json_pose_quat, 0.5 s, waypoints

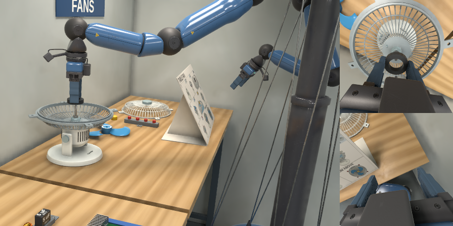R 335 -151 1025, 54 14 -83, 25 -97 0, 94. L 337 785 1063, 0 0 -100, -77 63 0, 49. Base. Camera -727 1434 1376, 67 -69 -27, -70 -71 8
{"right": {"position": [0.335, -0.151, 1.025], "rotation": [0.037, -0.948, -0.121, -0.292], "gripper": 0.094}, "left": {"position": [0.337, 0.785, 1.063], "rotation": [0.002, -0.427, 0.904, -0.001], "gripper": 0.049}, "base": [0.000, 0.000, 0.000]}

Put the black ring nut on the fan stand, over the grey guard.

{"right": {"position": [0.334, -0.151, 1.026], "rotation": [0.038, -0.950, -0.117, -0.288]}, "left": {"position": [0.339, 0.783, 1.014], "gripper": 0.037}}
